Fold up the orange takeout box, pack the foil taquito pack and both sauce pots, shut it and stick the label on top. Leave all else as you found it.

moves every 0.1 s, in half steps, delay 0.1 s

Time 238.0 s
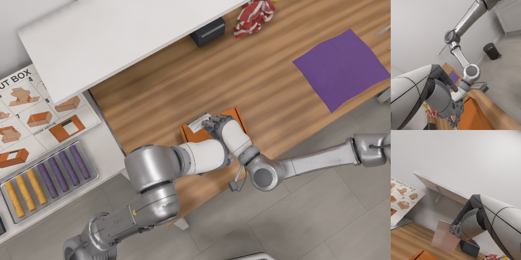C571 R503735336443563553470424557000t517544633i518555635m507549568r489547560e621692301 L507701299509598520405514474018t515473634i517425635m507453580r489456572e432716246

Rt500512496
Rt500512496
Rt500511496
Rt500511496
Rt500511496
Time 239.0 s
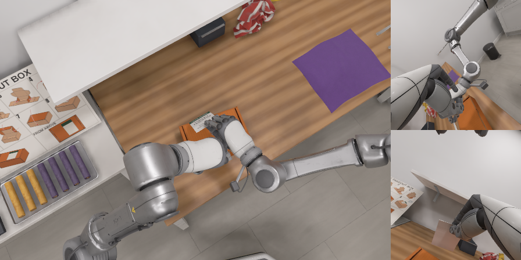C571 R508735337447563557474424559000t517544633i518555635m507549568r489547560e624693301 L505705303509598516405513472018t515473634i517425635m507453580r489456572e432718246

R556518508502518502500t500512496e524514496 L468572562484492500500
R532514502t500511496 L466576564484492500500
R512502500t500511496 L464574566484490500500
Rt500511496 L464574564484490502500
Rt500511496 L464574564484492502500
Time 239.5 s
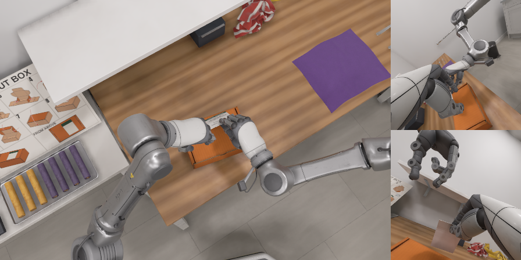C571 R516738338451562562479423561000t518544634i518555635m507549568r489547560e627694301 L497722317509600503407510464018t515473634i517425635m507453580r489456572e434723246

Rt500511496 L466574564486496504500
Rt500512496 L468574562490498504500
Rt500512496 L474570558492504506500
Rt500512496 L478562550496508506500
Rt500511495 L484550542498510506500
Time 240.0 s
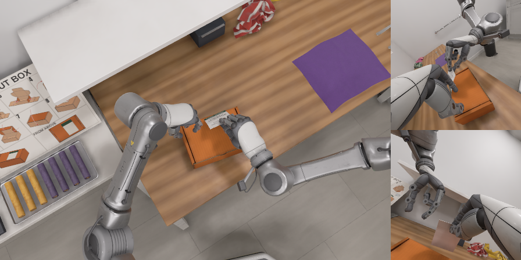C571 R516738338451562562479423561000t518544634i518556635m507549568r489547560e627694301 L488743334506599491407502463018t515473634i517425635m507453580r489456572e442723253

Rt499511495 L490540532498508506500
Rt499511495 L494522518500506504500
Rt499512496i502489496 L500506504
Rt500512496
Rt499512496
